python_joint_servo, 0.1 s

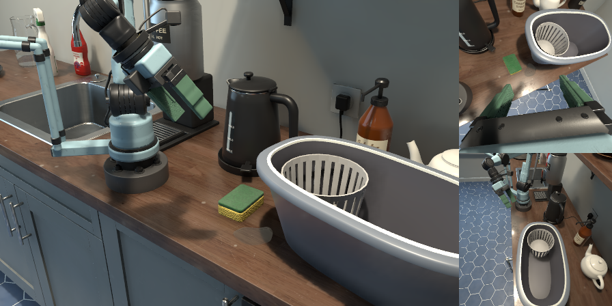R joints -2 -20 89 37 88 56, 265 137 279, 1 60 -80, 81 46 36, 94. Camera 1012 140 572, -89 8 -45, 10 100 -1
arm.servo_j([-0.032, -0.356, 1.547, 0.644, 1.542, 0.974])
arm.gripper.move(0.094)

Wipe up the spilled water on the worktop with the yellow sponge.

arm.servo_j([-0.067, -0.333, 1.646, 0.650, 1.594, 0.564])
